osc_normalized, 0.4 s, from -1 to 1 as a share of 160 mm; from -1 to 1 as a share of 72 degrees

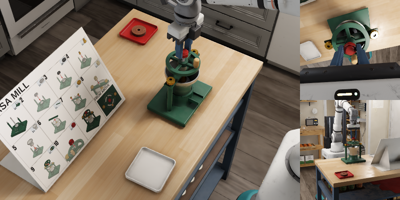R 537 -14 234, 1 1 -100, -20 -98 -1, 30. Base. Camera 142 834 1116, 33 -55 -77, -86 -52 0

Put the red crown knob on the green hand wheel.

[-0.004, -0.003, -0.070, 0.000, 0.000, 0.000, 0.68, 0.000, 0.000, 0.000]
